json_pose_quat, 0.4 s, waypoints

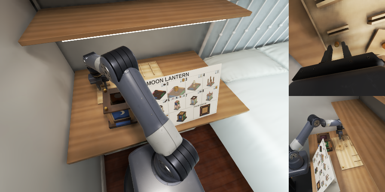R 601 254 40, 0 0 -100, 0 -100 0, 32. Base. Camera 13 134 655, 58 -17 -80, -28 -96 0
{"arm": {"position": [0.601, 0.254, 0.040], "rotation": [0.002, -1.000, -0.001, 0.000], "gripper": 0.032}, "base": [0.000, 0.000, 0.000]}

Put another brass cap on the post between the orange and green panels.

{"arm": {"position": [0.601, 0.254, 0.024], "rotation": [0.002, -1.000, -0.001, -0.005]}}
